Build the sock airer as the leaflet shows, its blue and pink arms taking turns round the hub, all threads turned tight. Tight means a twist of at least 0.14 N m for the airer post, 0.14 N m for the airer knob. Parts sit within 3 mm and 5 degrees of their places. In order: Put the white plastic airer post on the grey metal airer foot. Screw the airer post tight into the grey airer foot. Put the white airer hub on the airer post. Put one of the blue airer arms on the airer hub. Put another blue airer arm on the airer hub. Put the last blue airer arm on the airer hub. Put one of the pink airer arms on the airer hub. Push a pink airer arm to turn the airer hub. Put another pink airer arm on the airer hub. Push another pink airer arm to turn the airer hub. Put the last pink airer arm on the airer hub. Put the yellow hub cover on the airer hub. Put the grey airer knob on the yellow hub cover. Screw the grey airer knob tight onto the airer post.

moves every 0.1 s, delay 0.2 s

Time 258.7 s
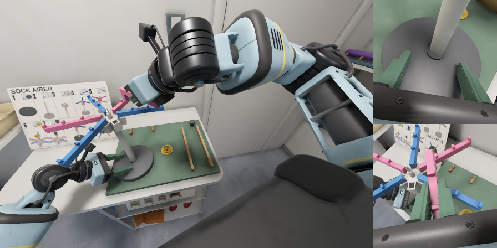C542 R458548320433559545556500583011e564527327 L435618319562556555567500425070e391608215 E474543

R490516478500507501500
R496515490e485501499
R500510497499501500500
hold
hold
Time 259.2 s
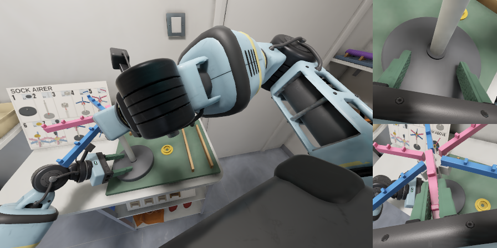C542 R453555309438559552564500577011e549525326 L436618319562556555567500425070e390608215 E474543

hold
R499501501
R499503502
R499504501499500499500
R498504501
R498504501
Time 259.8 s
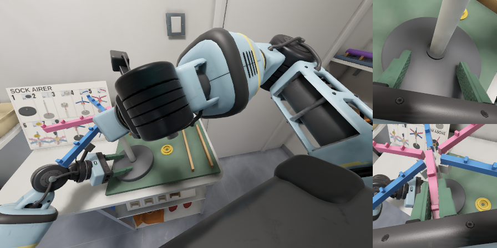C542 R453556310438559552564500576011e549526327 L435618319562556555567500425070e390608215 E474543

R499504501
R500504500
R501505500
R500505500
R500505500
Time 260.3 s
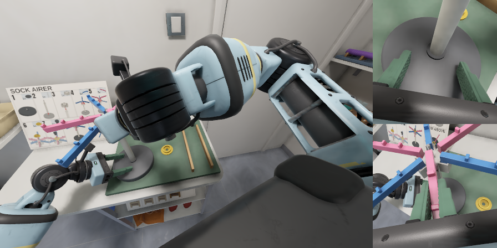C542 R452558310438560551564501576011e549527327 L436618319562556555567500425070e391608215 E474543

R500505500
R500505500
R500505500
R500505500
R500504500
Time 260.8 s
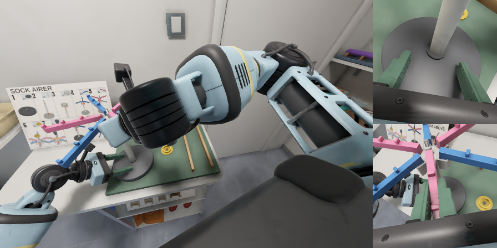C542 R452561310439560551564501576011e548529327 L436618319562556555567500425070e391608215 E474543

R500504500
R500504500
R500504500
R500504500
R500503500
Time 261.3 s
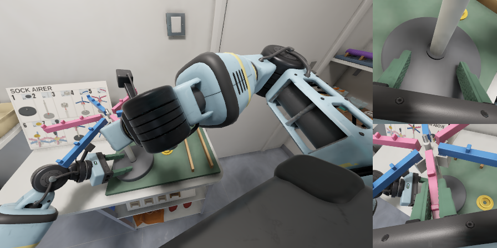C542 R452563310438560551564501577011e548530328 L436618319562556555567500425070e391608215 E474543

R500502500
hold
hold
hold
R500501500499500499519
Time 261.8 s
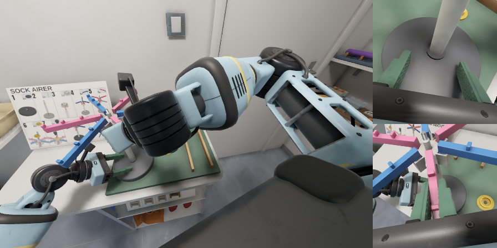C542 R452564310438559552564501576011e548531328 L435618319562556555567500425070e390608215 E474543

hold
hold
hold
R500498499
R504491496
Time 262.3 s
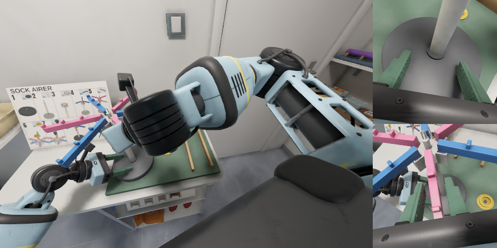C542 R452564310439560551564501576030e548531328 L436618319562556555567500425070e391608215 E474543

R510483493500500500524e508485498
R519475493500499500500
R526472498500497499500
R532481514499495499500
R535490529499494499500
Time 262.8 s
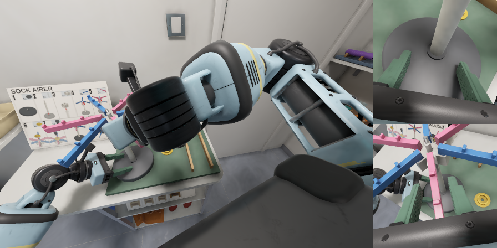C542 R458556308438560550563501577053e555525327 L435619320562556555567500425070e391608215 E474543

R535500538499494498500
R532505541499494498500e559518490
R529510542499494499500e553517486
R528513542500494499500
R527516542500494499500
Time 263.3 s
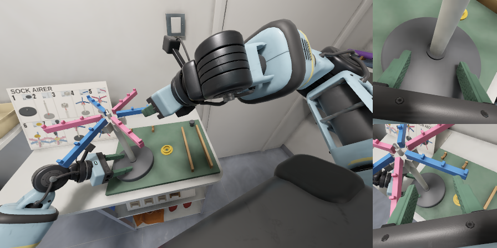C542 R476553325434563542554501584054e587533323 L435618319562556555567500425070e390608215 E474543

R525518542500495499500
R524522542500495498500
R522525541500495498500
R518530539500496499500
R514535536500496499500
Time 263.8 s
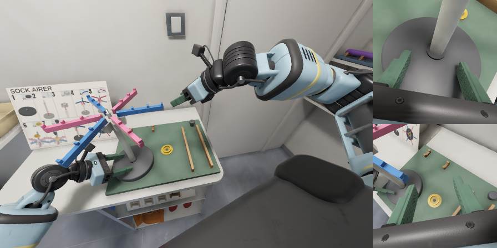C542 R490563347432564535545500589054e603543316 L435618319562556555567500425070e390608215 E474543

R507541528500496499500e500511500
R499546520500497499500
R489546505500497499500
R480546492500497499500
R475541482500498500500
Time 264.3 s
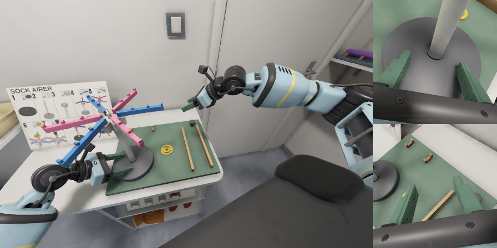C542 R494585363430565529539500592054e602551316 L435618319561556555567500425070e390608215 E474543

R472537475500498500500
R471532470500498500500e480515509
R471529468e478516508
R473525470500499500500
R477521474
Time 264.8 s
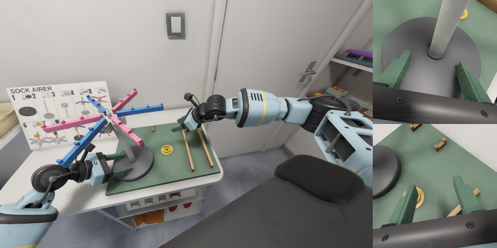C542 R479605350429566526535500594054e592560321 L436618319562556555567500425070e391607215 E474543

R485519482
R493515490
R498508496
R499502499
R500500500
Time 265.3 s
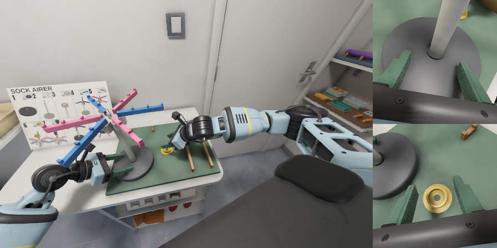C542 R471616340429566525534501594054e586568322 L435618319562556555567500425070e391608215 E474543

hold
hold
hold
R499506499
R498514498500499500500
R498519499
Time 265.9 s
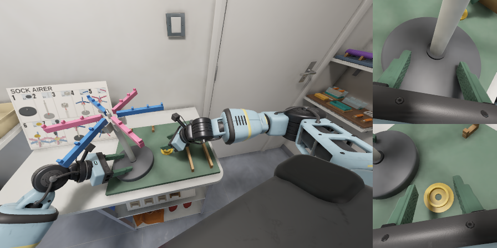C542 R471616340429566525534500594054e585569322 L435618319562556555567500425070e391608215 E474543

R499519500e497508499
R500516500e498506499
R501512500e499505499
R500506500
hold
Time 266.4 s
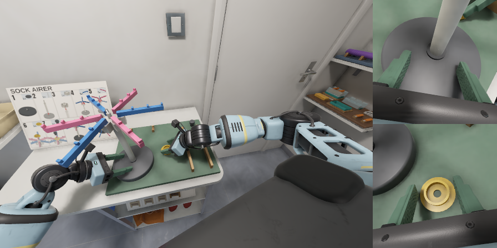C542 R470625339429566525533501594054e584572321 L435618319562556555567500425070e391608215 E474543

hold
R500500500501500500474
hold
hold
hold
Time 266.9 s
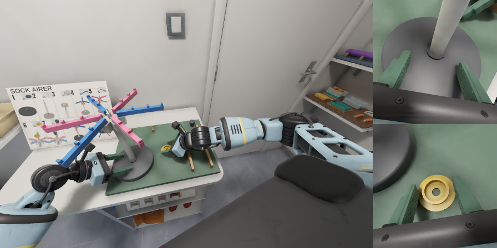C542 R470626339429566525533500594040e584573321 L435618319562556555567500425070e391608215 E474543

hold
hold
R500489500
R501477499
R506465494500499500500
R512459489499498500500e516474501
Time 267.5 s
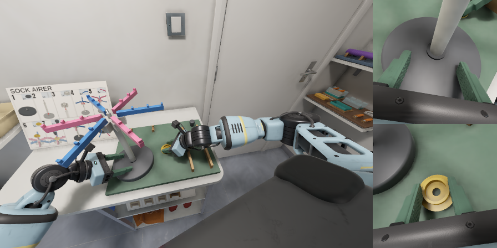C542 R471619339429566525533500594039e585571321 L436618319562556555567500425070e391608215 E474543

R515454485499497500500e519470499
R516452483500496500500e519472496
R515450483500496500500e518474495
R513451483500497500500e514474496
R511449482500497500500
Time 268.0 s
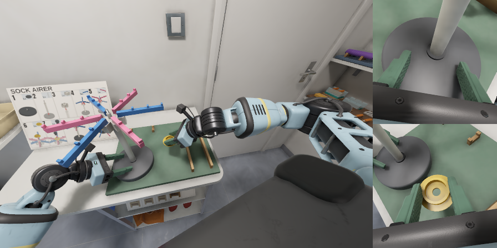C542 R478596332428566521528500596039e595557320 L435618319562556555567500425070e391608215 E474543

R508448482500496500500
R502448484499496500500
R496448486499497500500
R487450488500497500500e481476508
R477453491500497500500e474473511
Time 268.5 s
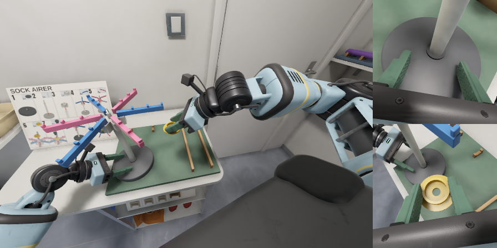C542 R481568322426566517523500597039e597544319 L435618319562556555567500425070e390608215 E474543

R465461496500497500500
R457472501500497500500
R455484506500497500500
R459493508500497501500
R468499507500498501500
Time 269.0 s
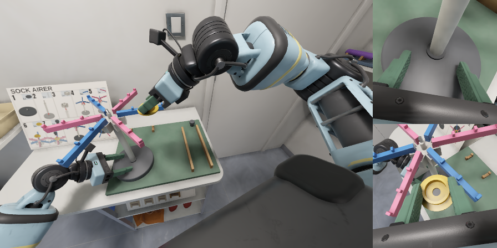C542 R462550322426566512517500599039e576533326 L436618319562556555567500425070e391608215 E474543

R479502506
R490501504
R497501501
R500500500
hold
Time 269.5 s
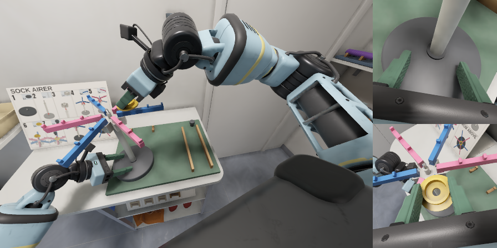C542 R452550324425566511515500599039e567534328 L435618319562556555567500425070e391608215 E474543

R499500500
R491500499
R481501497
R472502496501500500500e475495501
R469502496e472495500
R474501497e476496499
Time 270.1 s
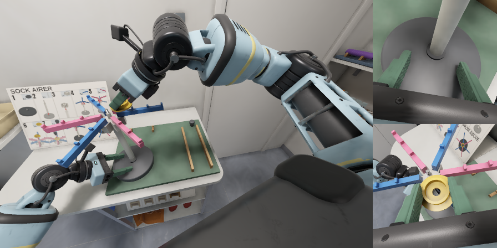C542 R444550323425566511515500599039e559532328 L436618319562556555567500425070e390608215 E474543

R482500498e483498499
R492501499500500499500
R498501499
hold
hold
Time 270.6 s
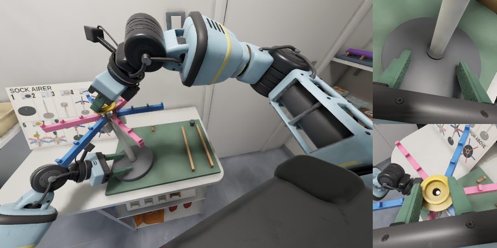C542 R436550321426566511515499599039e551530328 L436617319562556555567500425070e390607215 E474543

hold
R500501501500500501500
R500502501
R500504501
R500505501
R500505500
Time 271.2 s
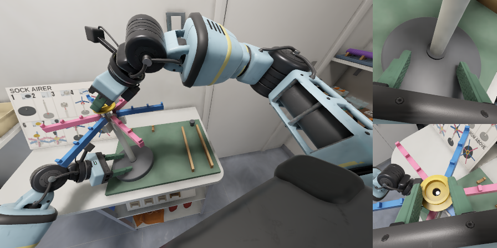C542 R436551322425566511515499599039e551531328 L436617319562556555567500425070e390607215 E474543

R500504500
R500504500
R500505500
R500505500
R500504500
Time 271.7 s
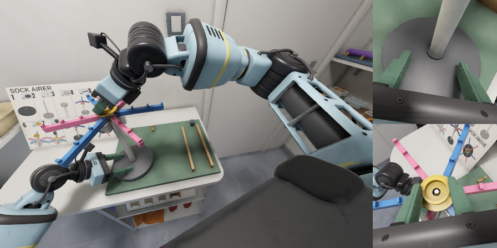C542 R436554322426566511515499599039e552533328 L436617319562556555567500425070e390607215 E474543

R500504500
R500504500
R500504500
R500504500
R500504500
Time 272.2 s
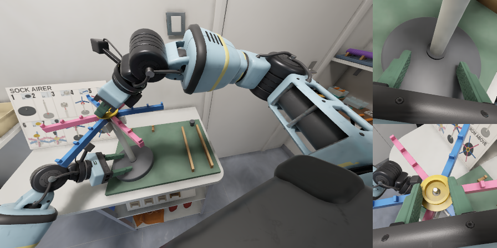C542 R436556322425566511515499599039e552534328 L436617319562556555567500425070e390607215 E474543

R500500500
hold
hold
hold
hold
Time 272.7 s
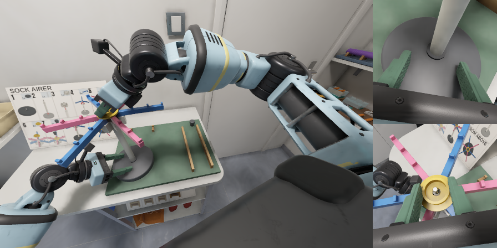C542 R436556322425566511515499599039e552534328 L436617319562556555567500425070e390607215 E474543

hold
R499500500500500500515
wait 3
R502498500
R507490499
R513482500500501500496
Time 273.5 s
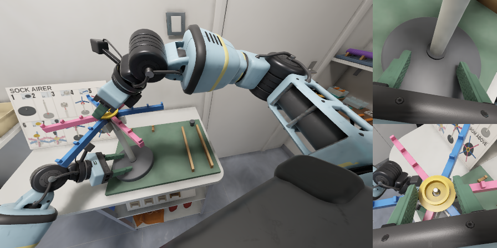C542 R436556322425566511515500599054e552534328 L436617319562556555567500425070e390607215 E474543

R521480509500505501500
R528484521500509502500
R531494533501512502500
R532506542501514502500e532504498
R532515543501513502500
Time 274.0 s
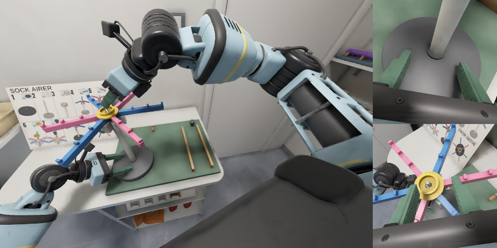C542 R447547328426564519524500597050e563532328 L436617319562556555567500425070e390607215 E474543

R532519542501512502500
R532524540501512502500
R531526538501511502500
R530529535501510502500
R531531534501509502500e525515493
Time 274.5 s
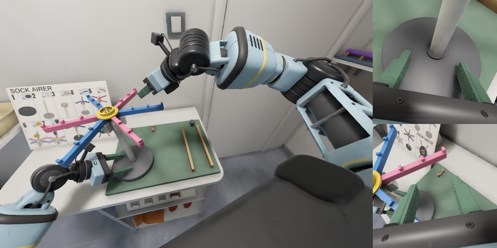C542 R464557351430561537546499589050e579540326 L436618319562556555567500425070e390608215 E474543

R531533532501507501500
R530535529500507501500
R528537527500506501500
R528539526500505501500
R528540523501504501500
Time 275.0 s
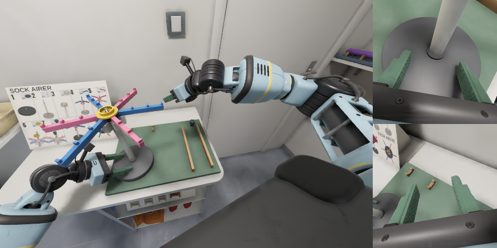C542 R481575368435559548559500581050e592549322 L436617319562556555567500425070e390607214 E474543

R527542521501503500500e515514491
R526544518500502500500e512511492
R525543516500502500500e510512493
R521542513e507513494
R516537509500501500500e504512496
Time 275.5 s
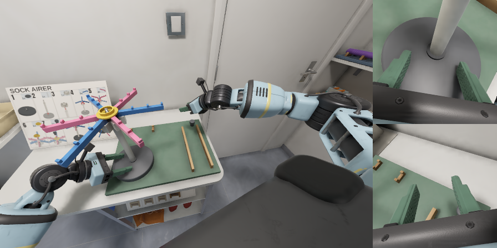C542 R497600380437558552564500577050e599557317 L436617319562556555567500425070e390607215 E474543

R510527505
R505519502
R501508501
hold
hold
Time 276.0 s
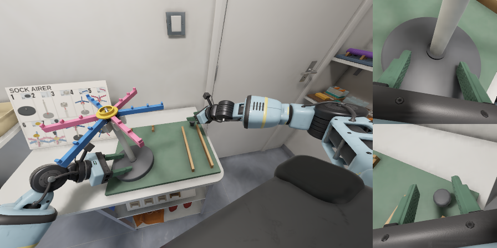C542 R502613383438558553565500576050e600561316 L436617319562556555567500425070e390607214 E474543

R500501501
R500506503
R499513505
R500518504
R500520501
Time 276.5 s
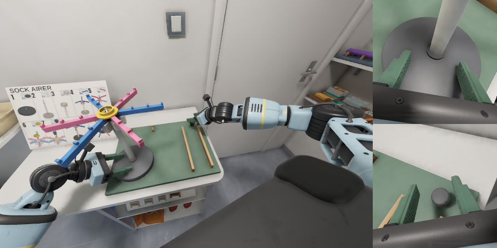C542 R501616384438558553565500576050e599563317 L436617319562556555567500425070e390607215 E474543

R500516500
R500512500
hold
R500502500
hold
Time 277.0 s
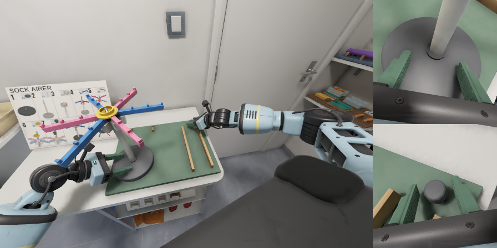C542 R502624384438558553565500576050e598567316 L436617319562556555567500425070e390607214 E474543

R500500499500500500469
hold
hold
hold
hold
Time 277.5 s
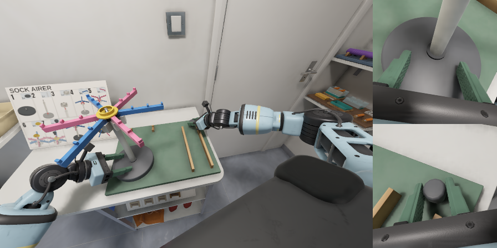C542 R501624384438557553565500576030e598567316 L436617319562556555567500425070e390607215 E474543

hold
R500490500
R499479500e503487501
R493468497500497500500e502480503
R485463491500494500500e499479505
R479460487500493500500e498479505
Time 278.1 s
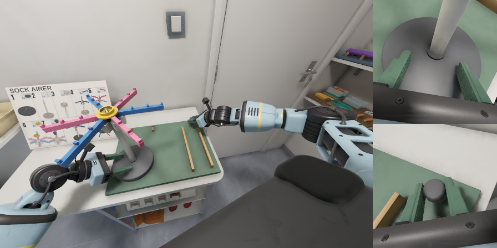C542 R500616384437557552563500577030e598562317 L435617319562556555567500425070e390607215 E474543

R476458484500491500500
R474458481500490500500
R473459480500491500500
R473459478500491500500
R473460477500491500500e490482506
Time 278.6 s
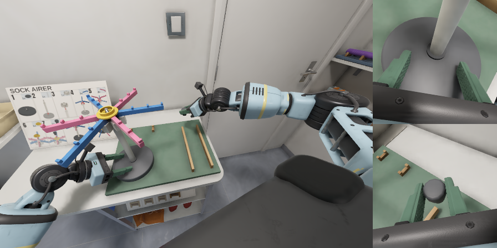C542 R487593375429557542551500586030e596552320 L436618319562556555567500425070e390608215 E474543

R473462476500492500500e489482506
R474463475499493500500e487484506
R474463473499493500500e485485506
R474463472500494500500e483484506
R475465470500495500500e483483505
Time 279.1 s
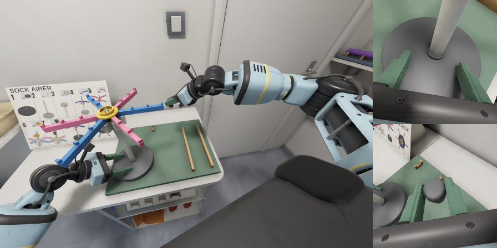C542 R473572361424558530537500593030e589543323 L436617319562556555567500425070e390607215 E474543

R475467469500495501500e484483504
R476468467500496501500
R477471465500497500500
R480474467500498500500
R484480470
